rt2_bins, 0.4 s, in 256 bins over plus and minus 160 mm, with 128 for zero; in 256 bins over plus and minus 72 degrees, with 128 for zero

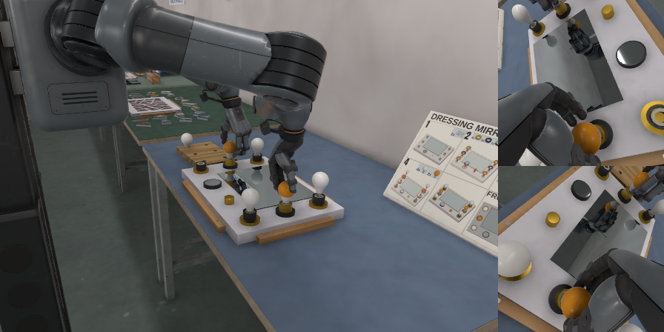R 503 -109 101, 5 -41 -91, 4 91 -41, 35, tips 16 16 124, 26 69 125, 6 67 124, -13 41 57. L 502 251 104, -6 40 -91, -30 87 40, 53, tips 17 -12 124, 27 -81 125, 6 -82 125, -13 -40 66. Base. Camera 20 -869 507, 41 84 -36, 90 -44 1

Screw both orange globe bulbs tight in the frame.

0 130 126 127 128 128 46 201 128 128 128 128 128 128 128 128 128 128 128 128 130 129 128 128 129 207 114 128 128 128 128 128 128 128 128 128 128 128 128 128 128 128
